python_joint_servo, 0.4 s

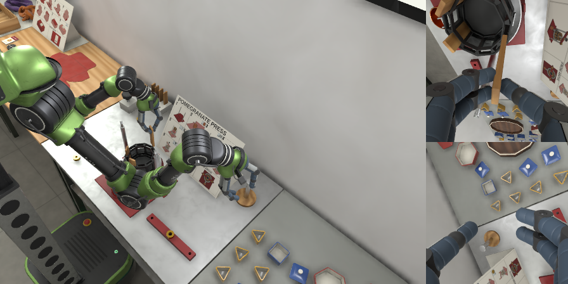R joints 65 32 121 24 -97 149, 354 -713 477, 14 -36 -92, -88 38 -28, 42, tips 0 -30 145, 12 29 147, -12 29 146. L joints -44 22 104 2 -87 -147, 442 -202 295, -22 -31 -93, 93 -34 -11, 2, tips 0 10 144, 12 -9 147, -12 -9 146. Torso joints 736. Base. Camera -144 -953 1291, 53 39 -75, 65 -76 6
right.servo_j([1.137, 0.554, 2.106, 0.412, -1.686, 2.608])
right.gripper.move(0.042)
right.move_thumb(0.000, -0.030, 0.145)
right.move_index(0.012, 0.029, 0.147)
right.move_middle(-0.012, 0.029, 0.146)
left.servo_j([-0.761, 0.376, 1.810, 0.031, -1.510, -2.562])
left.gripper.move(0.002)
left.move_thumb(0.000, 0.010, 0.144)
left.move_index(0.012, -0.009, 0.147)
left.move_middle(-0.012, -0.009, 0.146)
torso.move(0.736)
base.move(0.000, 0.000, 0.000)

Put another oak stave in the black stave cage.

right.servo_j([1.138, 0.554, 2.105, 0.413, -1.686, 2.608])
right.move_thumb(0.000, -0.031, 0.145)
left.servo_j([-0.757, 0.346, 1.776, 0.050, -1.442, -2.579])
left.gripper.move(0.000)
left.move_thumb(0.000, -0.004, 0.138)
left.move_index(0.012, 0.003, 0.142)
left.move_middle(-0.012, 0.002, 0.142)
